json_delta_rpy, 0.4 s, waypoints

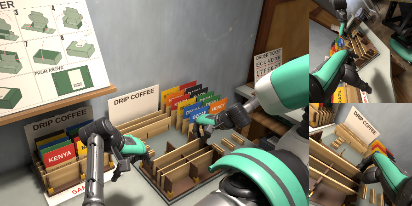R 432 -37 121, 16 -2 -99, 99 1 16, 0, tips 15 40 124, 23 54 125, 6 54 125, -10 41 57, -22 42 51. L 385 284 184, 18 -1 -98, 1 100 0, 72, tips 15 12 123, 15 -106 124, 6 -44 75, -10 -40 66, -21 -39 59. Base. Camera -143 596 784, 69 -50 -52, -58 -81 2

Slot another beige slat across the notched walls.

{"right": {"position": {"x": -0.5, "y": -0.1, "z": 1.9}, "rotation": {"roll": 0.0, "pitch": 2.0, "yaw": 0.0}, "thumb": {"thumb_x": 2.3, "thumb_y": 18.7, "thumb_z": -7.4}, "index": {"index_x": -1.8, "index_y": -8.2, "index_z": -3.2}, "middle": {"middle_x": -1.2, "middle_y": -9.2, "middle_z": -4.7}, "ring": {"ring_x": 0.0, "ring_y": 2.0, "ring_z": -1.0}, "little": {"little_x": 0.3, "little_y": 0.2, "little_z": -0.2}}, "left": {"position": {"x": 0.1, "y": -0.1, "z": 0.3}, "rotation": {"roll": 0.0, "pitch": 0.1, "yaw": -0.1}, "thumb": {"thumb_x": -0.3, "thumb_y": 0.1, "thumb_z": 0.1}, "index": {"index_x": 0.3, "index_y": -0.5, "index_z": 0.1}, "middle": {"middle_x": 0.0, "middle_y": 0.0, "middle_z": -0.1}, "ring": {"ring_x": -0.1, "ring_y": -0.2, "ring_z": -0.7}, "little": {"little_x": 0.2, "little_y": 0.0, "little_z": -1.0}}, "base": {"forward": -0.2, "left": -0.1, "turn_left": 0.0}}
